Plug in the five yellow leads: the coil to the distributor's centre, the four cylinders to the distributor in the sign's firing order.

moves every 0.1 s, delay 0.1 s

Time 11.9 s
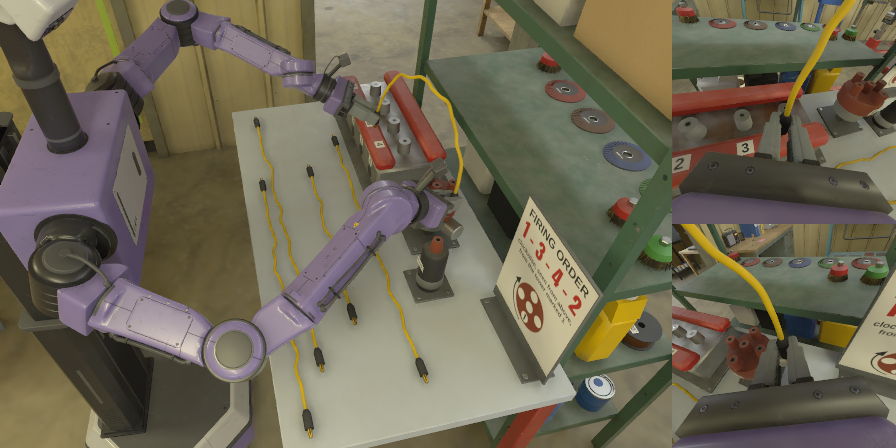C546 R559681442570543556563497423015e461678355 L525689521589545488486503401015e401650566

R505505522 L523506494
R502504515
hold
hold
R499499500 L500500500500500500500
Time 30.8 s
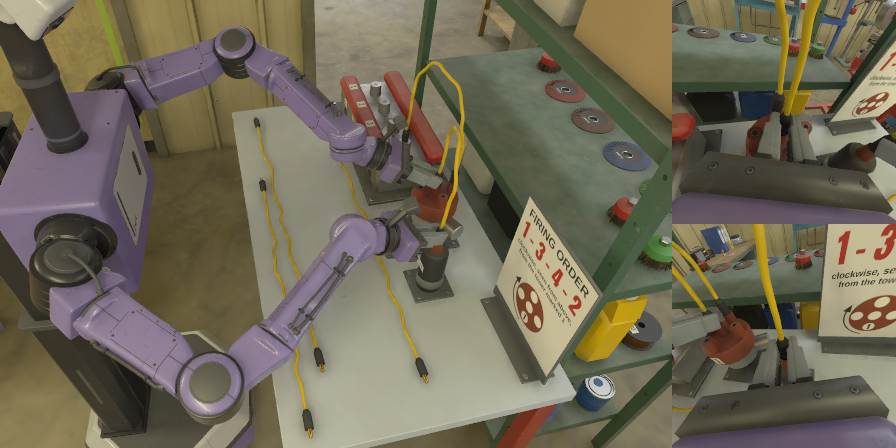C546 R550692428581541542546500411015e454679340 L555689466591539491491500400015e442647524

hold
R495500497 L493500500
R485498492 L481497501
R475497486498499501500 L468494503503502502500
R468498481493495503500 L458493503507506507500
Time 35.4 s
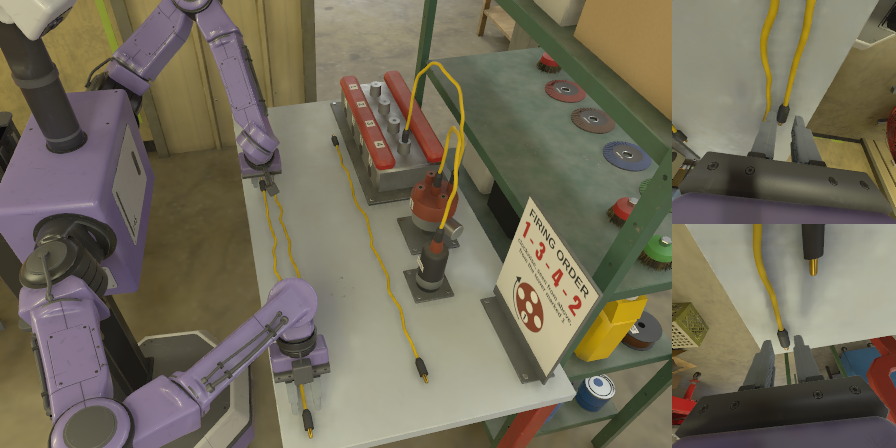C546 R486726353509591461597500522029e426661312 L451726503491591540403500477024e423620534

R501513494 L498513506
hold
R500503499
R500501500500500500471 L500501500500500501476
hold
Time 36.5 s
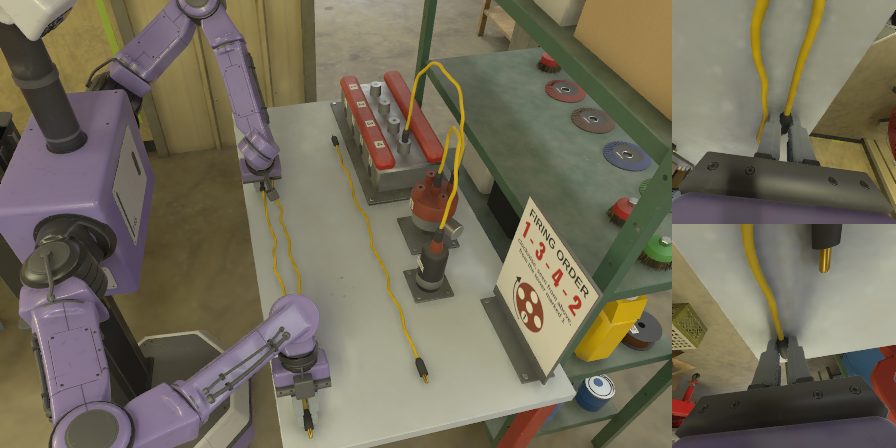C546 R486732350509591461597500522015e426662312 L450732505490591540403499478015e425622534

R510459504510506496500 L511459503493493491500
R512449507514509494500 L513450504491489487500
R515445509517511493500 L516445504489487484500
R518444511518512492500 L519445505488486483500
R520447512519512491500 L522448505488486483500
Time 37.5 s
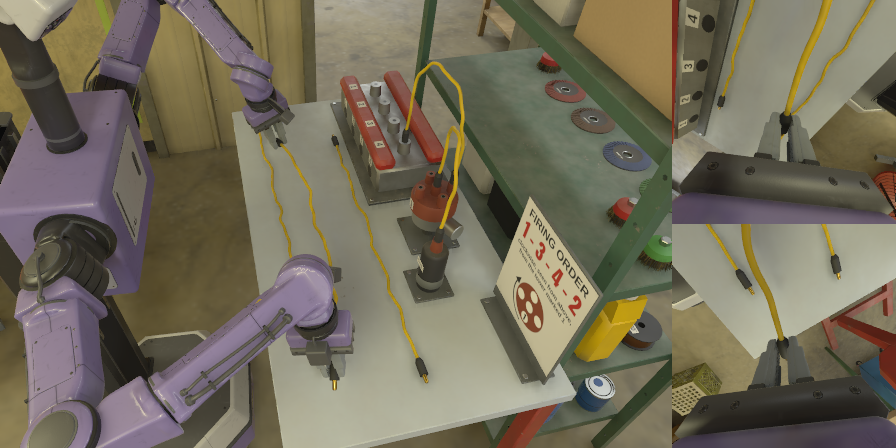C546 R499697359520598497598480492015e422657311 L464696509519597515420525446015e395618553

R525464535519513491500e513498506 L531464511487486482500e485530525
R525465539520513491500 L532465512487485482500e487527520
R525467542520512492500 L532467513487485482500e490524516
R526469545520512491500 L533470513488485482500e493524514
R526474549520512491500 L534474513488486482500e495523513
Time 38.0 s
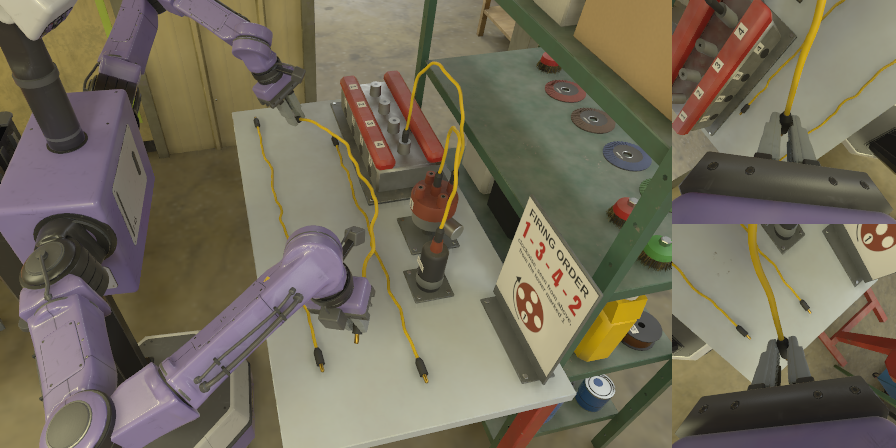C546 R509683373532593518592474469015e427656313 L476683513540591505439531427015e389628562

R526479554520512491500 L535479515488486482500
R526486560520512491500 L536487516487486482500
R526492565520512491500 L536493518487485482500
R527498569519512491500 L538500518488486482500
R528500571519512491500 L539506519488486483500
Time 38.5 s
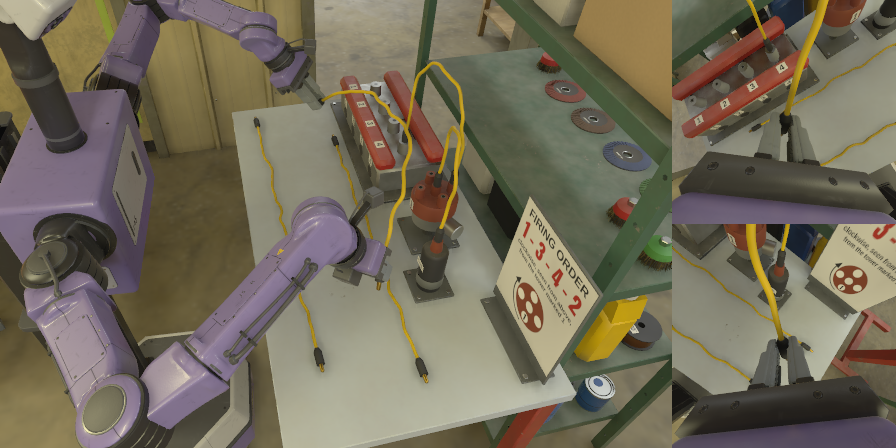C546 R519676395546582534582475448015e436655319 L490676519560580501462529412015e388635566

R528501573518511492500 L540509519489487484500
R527502573517510492500 L539512520490488485500
R524502574515509493500 L536512520491489486500
R522503575513508493500e535510543 L533513520492491487500
R519502576512507494500 L531512520492491488500
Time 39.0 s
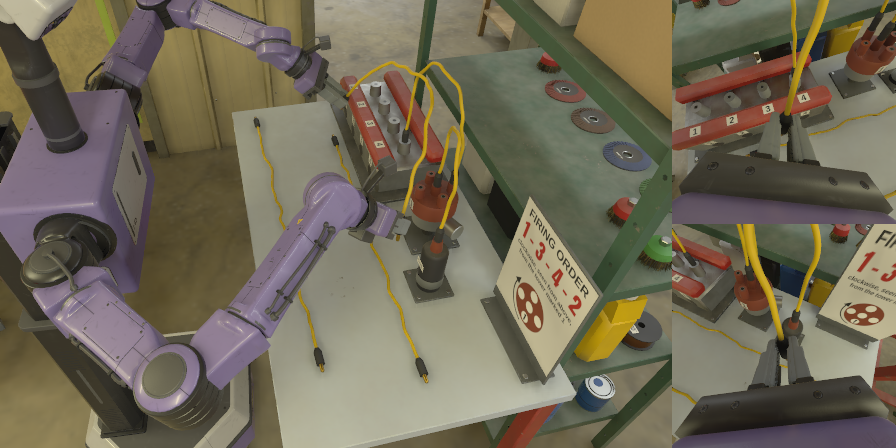C546 R530676423559568543571482432015e449657330 L505680527575566502483522404015e390640567

R518503576512507494500 L529513520493492489500
R518502575512507494500 L530512520493491489500
R518503575512508494500 L530513520493491489500
R520503574513508493500 L533513519492491488500
R523504572514509493500 L536514518491490486500
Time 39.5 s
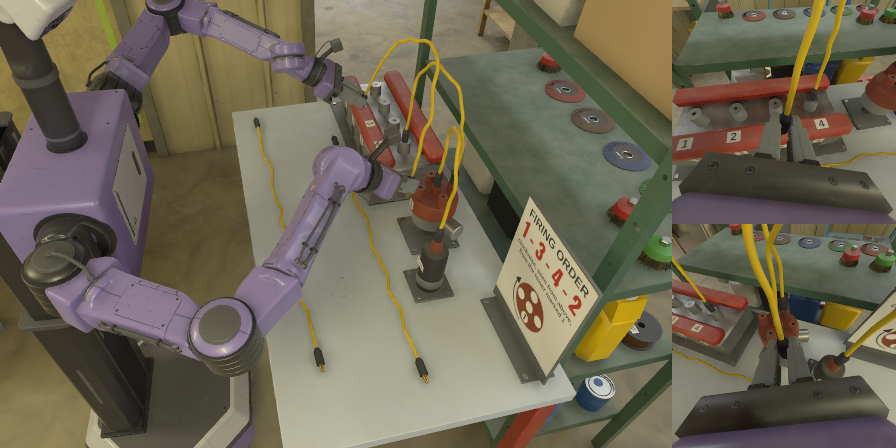C546 R537677452568556547562489423015e461660350 L517685535584554506498514401015e395643567

R530506562515510492500e513522561 L542515516490489485500e516510498
R535508551515510492500 L545516511490489486500
R535514536511507494500 L543518507493492489500
R530518523 L536519503
R520515512 L524514500
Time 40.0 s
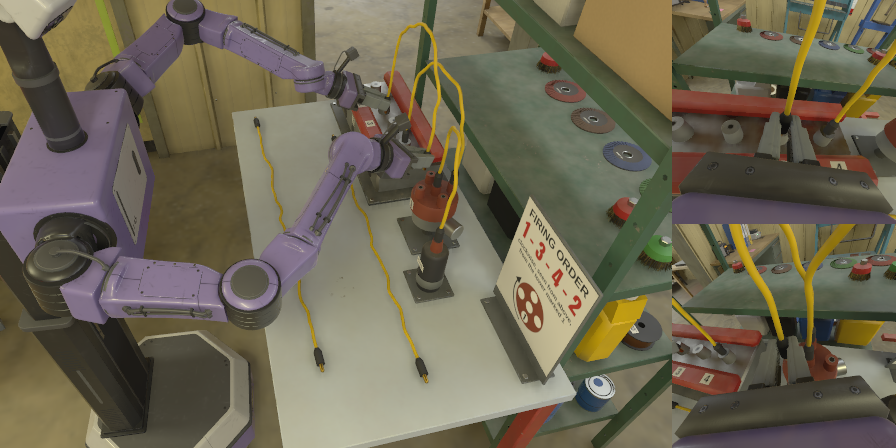C546 R549680474577542548553500415015e466667373 L533691541591541512512501401015e406648564

hold
hold
hold
R500500500
hold
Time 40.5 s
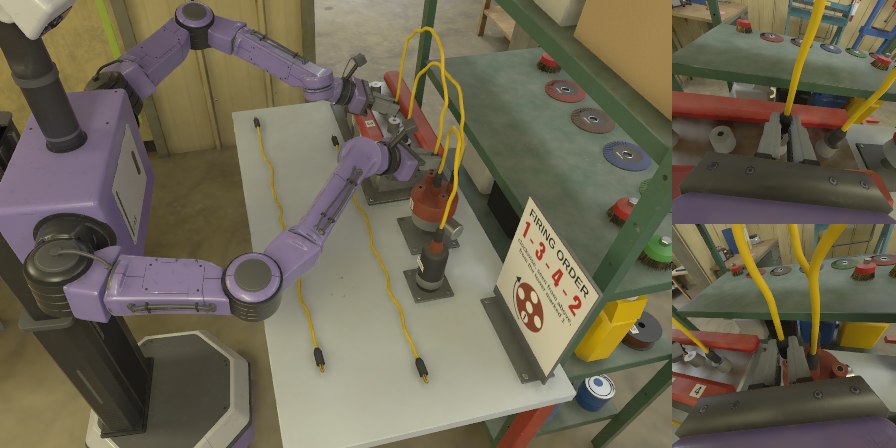C546 R552683476578540547552500415015e466670379 L537694541591539512513500401015e411650561

hold
R500502500 L500502500
R499504500 L500505500500499500500
R500507500 L500507500
R500508500 L500509500
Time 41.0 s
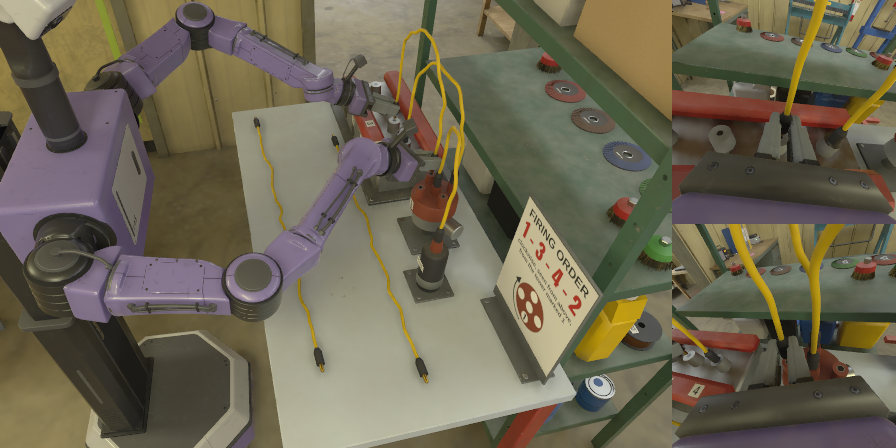C546 R552684476578540547552500415015e466670379 L538695541591539513514500401015e412650561

R500509500 L500509500500500501500
R500510500 L500510500
R500510500 L500508500
hold
R501507501500501501500
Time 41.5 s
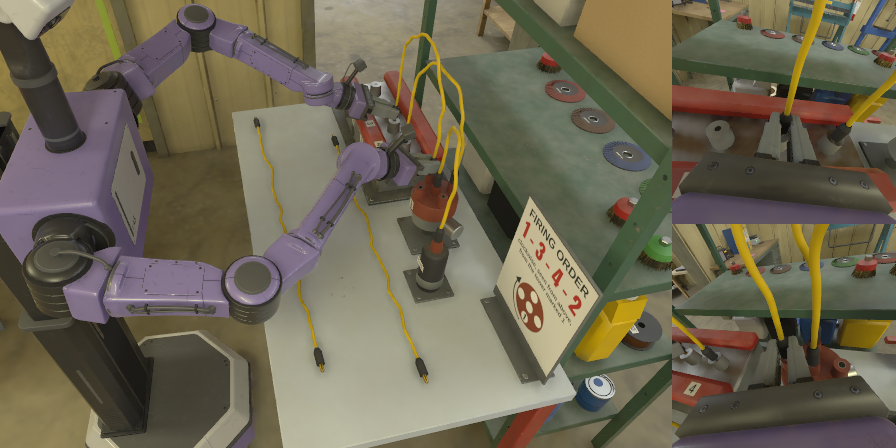C546 R552686476579539548552499415015e465671379 L537697541591539513514500401015e412651561

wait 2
R502506501
L501506501
R502510501 L501510501499500502500
R502516501499500503500 L501516501499500503500
R503520501 L502519501
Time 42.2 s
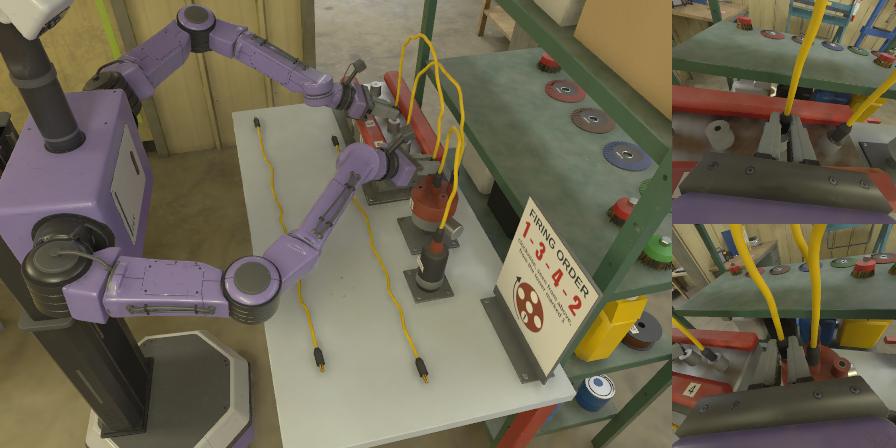C546 R552686476579539547551500414015e465672379 L537697541591538513514500401015e412652561

R503520502498500504500 L502521501499500504500
R503521502498500505500 L503520501498500505500
R504523502 L503523501
R504524502498500506500 L503523501498500506500
R504524502 L503524501
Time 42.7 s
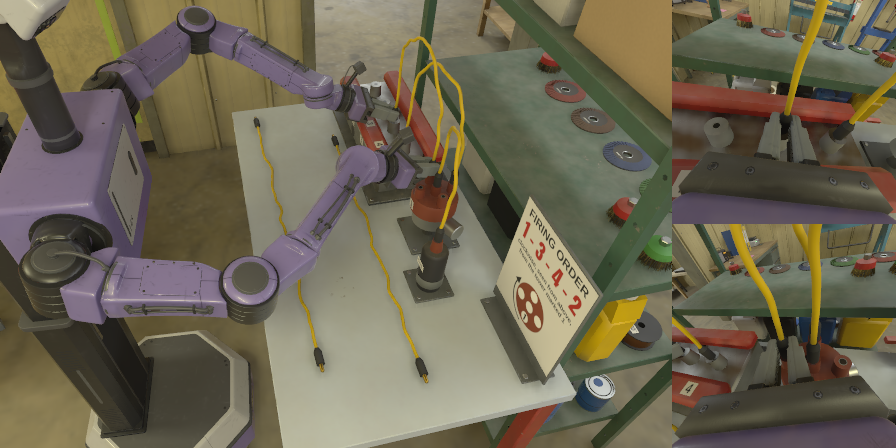C546 R552688476579539547551500414015e465673380 L538699541591539513514499401015e413652561

R504523502
R504520502498500506500
hold
hold
hold
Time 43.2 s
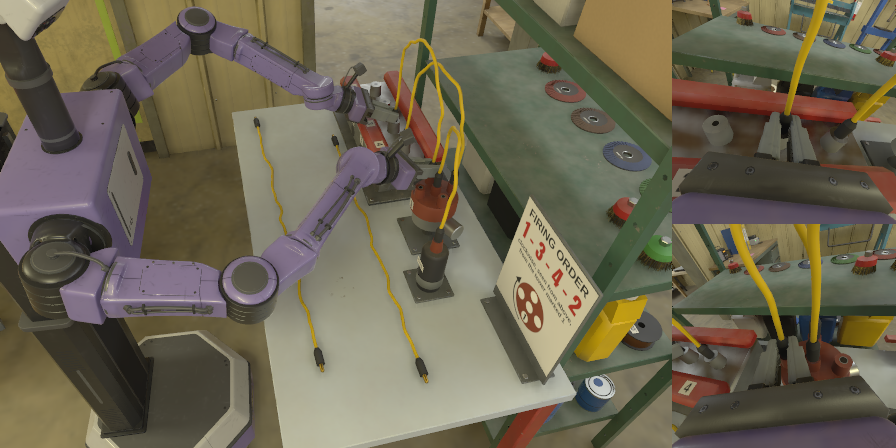C546 R552689476579539547551500414015e465673380 L538700541591539513514499401015e414653560

hold
R503514502498500504500 L502513501500500504500
R502508501499500502500 L501507500500500502500
R501502501500500501500 L500502500501500501500
R500497501500500500500 L500497500501500499500
R500496501 L500496500
hold
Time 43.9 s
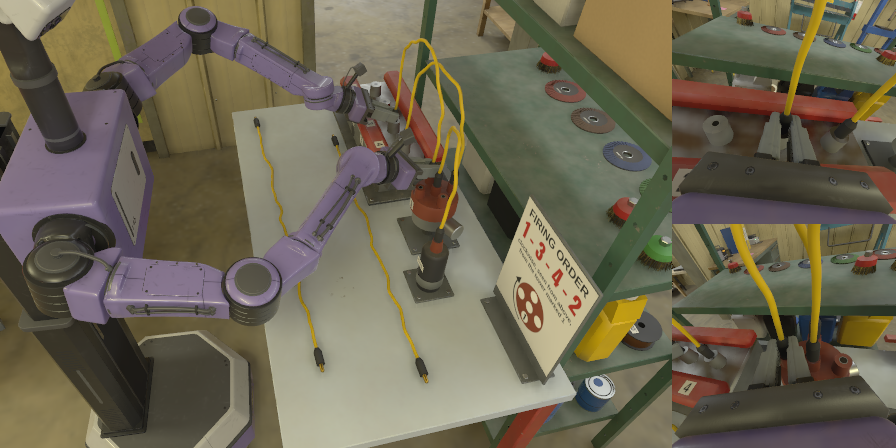C546 R552689476579540547551500414015e465673379 L538700541591539513514500401015e413653561

hold
R500496500501500499500
hold
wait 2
R500496501501500499512 L499496500500500499512
hold
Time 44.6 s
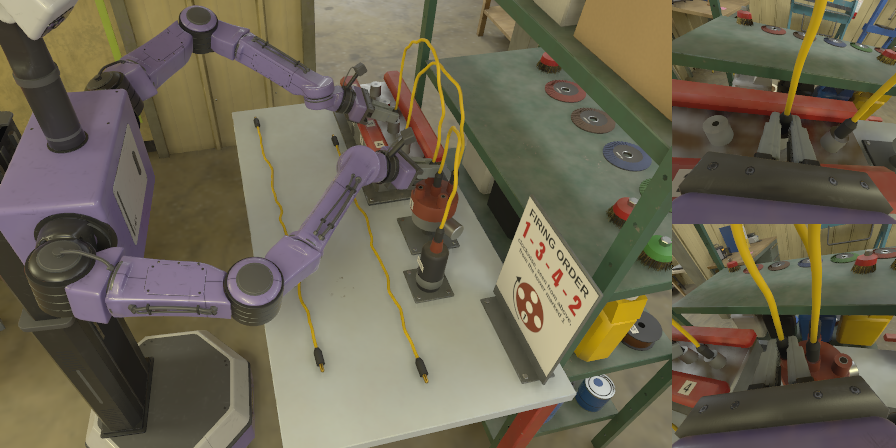C546 R552689476579540547551500414015e465672378 L538700541591540513514500401015e412652561

L499498500
hold
R498501499 L499502500
R489498493 L491499498
R477494486499499500500 L481496497500501500500
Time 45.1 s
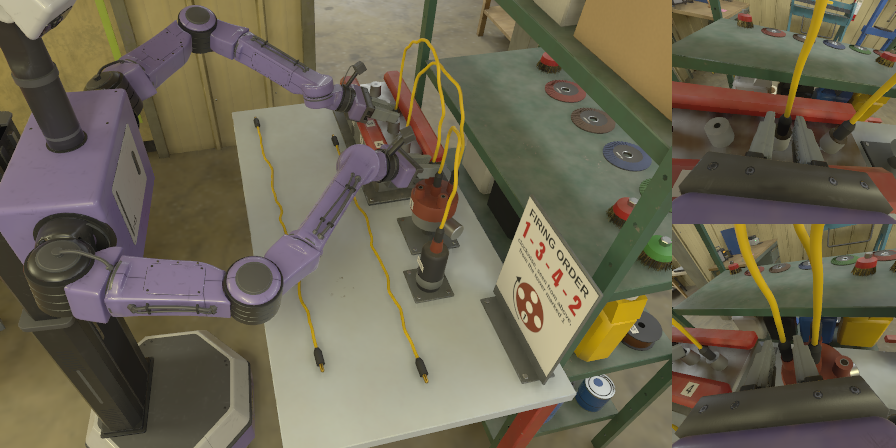C546 R552688476579539547551500414027e465672379 L538699541591539513514500401027e412652561

R468492481494496502500 L473493496503503503500
R463493479489492504500e499484466 L470492496505506507500
R462495479484490507500e498480469 L470491495508509512500
R463496478482489508503 L471492494510512515500
R466499475481488509500 L472490494511513517500
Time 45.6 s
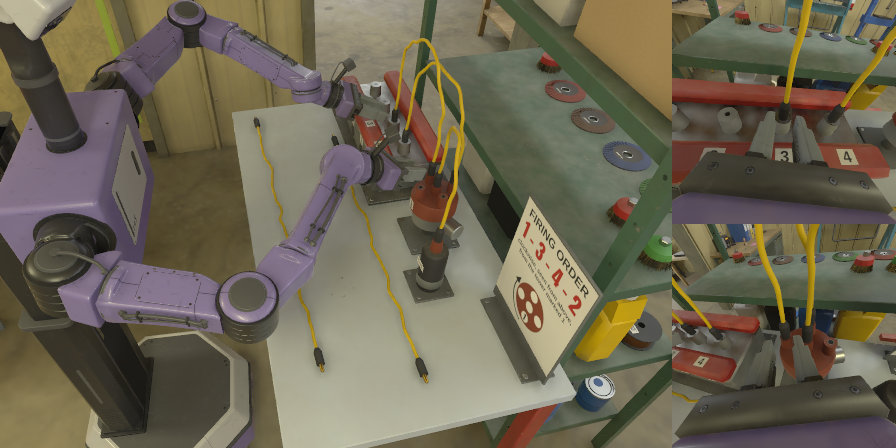C546 R541686470575546548556494417027e465668368 L528697539589543511509505401027e405649565

R471502471481488509500 L472488494512514518503
R479505466481487509500 L473486495512514518500
R486509462481487509500 L474485496512515518500
R493512459481488509500 L475485496512515518500
R497514459481488509500 L475484496512515519500
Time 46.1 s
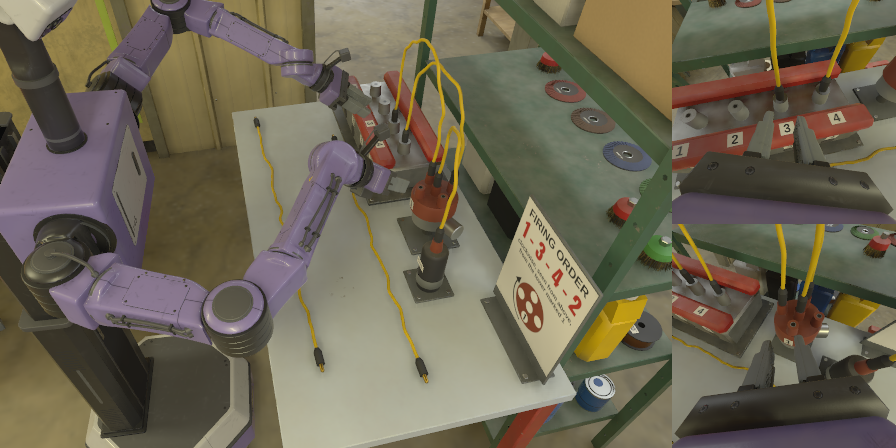C546 R531687458562565545570482431030e463660358 L518692538579562504489520403030e398640565

R500514459481488509500 L475483496512515519500
R501514459481488508503 L475482497512514519503
R502515459481488508500 L475481499512514518500
R503515459481488508500 L475483502512514518500
R504515459481488509500 L479489508512515518500
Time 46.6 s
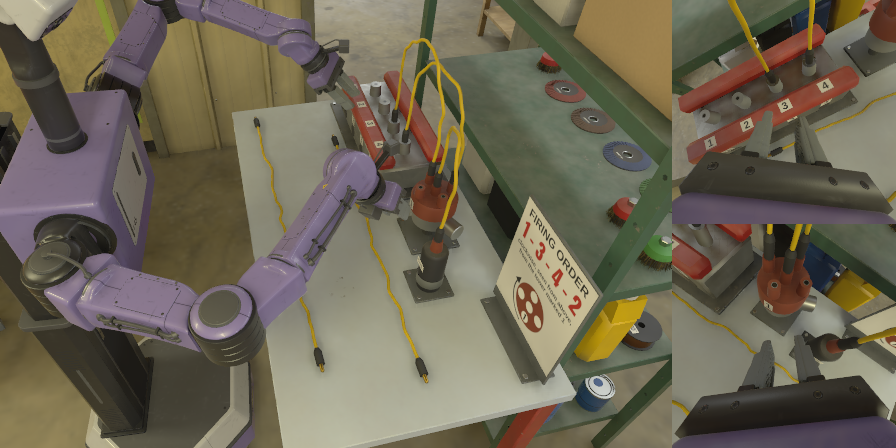C546 R531692442548581535582474448030e461655352 L508686536562578502465530411033e395633563

R505514459481488509500 L484497513512515519500
R505514459481488509500 L490508515512514519500
R505514459481488508500 L494518514512514519500
R505514458482488508500 L496525511512514518500
R505514458482488508500 L497529509512514518500
